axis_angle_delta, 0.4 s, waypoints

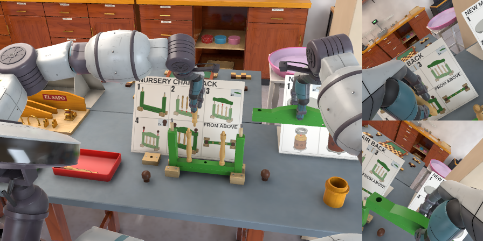R 794 -447 1106, 0 0 -100, 99 15 0, 18, tips 22 38 153, 33 77 154, 9 77 154. L 810 -118 1061, -1 0 -100, -99 -15 1, 8, tips 21 -44 152, 34 -72 154, 9 -73 154. Camera -158 -426 1634, 80 29 -53, 33 -94 -2

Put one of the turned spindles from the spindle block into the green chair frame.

right position: 0.0 0.0 0.0; gripper: 0.4; thumb: 0.1 2.0 -0.6; index: -0.1 -0.9 -0.3; middle: -0.1 -1.1 -0.5
left position: -2.8 -4.7 -6.8; rotation: -0.42 -0.90 -0.09 0.6; gripper: 0.0; thumb: 0.2 -1.1 -0.4; index: -0.1 0.6 -0.2; middle: 0.0 0.6 -0.2
